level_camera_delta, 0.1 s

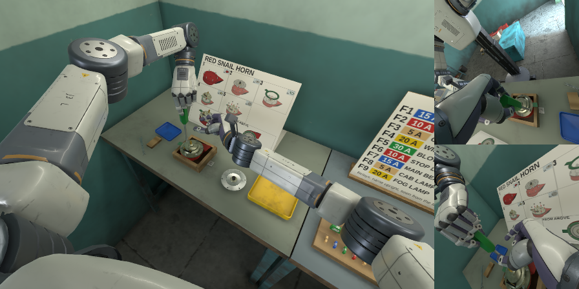R -58 482 531, -89 31 34, 36 0 93, 23, tips 15 21 125, 15 73 126, 6 44 74, -10 41 66, -21 39 60. L -118 435 556, 0 100 -1, 2 1 100, 11, tips 15 -29 124, 15 -65 125, 6 -45 63, -10 -43 56, -22 -42 51. Base. Head 24 48. Camera 647, 0 74 67, 100 0 0

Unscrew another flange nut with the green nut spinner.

R500500500500500500501t500499500i500500500m500500499r500500500l500500500 L500502500500500500489t501487496i502513496m500500500r500500500l500500500 B500500500 E499500
